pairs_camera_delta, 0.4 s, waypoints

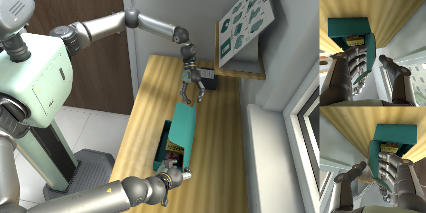R 76 237 867, 42 -1 91, -91 -8 41, 30, tips 0 -25 145, 23 23 147, 0 22 147, -23 23 146. L 161 -31 1093, 11 99 4, 96 -9 -28, 30, tips 0 24 145, 23 -22 146, 0 -23 146, -23 -23 146. Base. Camera 1810, 1 -65 -76

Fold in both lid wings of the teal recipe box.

R: position x=+0 y=+0 z=+0 grip=-14 thumb thumb_x=+0 thumb_y=+6 thumb_z=+0 index index_x=+0 index_y=-8 index_z=+0 middle middle_x=+0 middle_y=-8 middle_z=+0 ring ring_x=+0 ring_y=-7 ring_z=+0 | L: position x=+0 y=+0 z=+0 grip=-15 thumb thumb_x=+0 thumb_y=-8 thumb_z=+0 index index_x=+0 index_y=+7 index_z=+0 middle middle_x=+0 middle_y=+8 middle_z=+0 ring ring_x=+0 ring_y=+8 ring_z=+0 | base forward=+0 left=+0 turn_left=+0.0
